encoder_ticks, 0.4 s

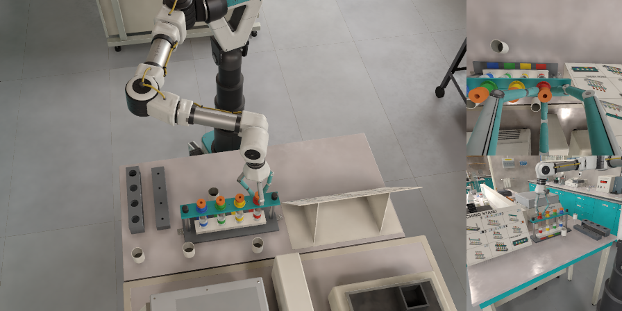R joints 89 44 -95 99 87 -79 10, 627 -195 199, 7 8 -99, 70 71 10, 28, tips 0 -20 199, 19 11 199, -17 9 199. Torso joints 495. Base. Camera 1296 -630 1624, -50 25 -83, 44 90 1
3060,2546,967,3170,3043,1151,2160,28,0,-20,199,19,11,199,-17,9,199,495,0,0,2048

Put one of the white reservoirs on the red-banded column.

3060,2547,967,3173,3042,1152,2162,43,0,-28,199,24,14,199,-24,13,199,495,0,0,2048
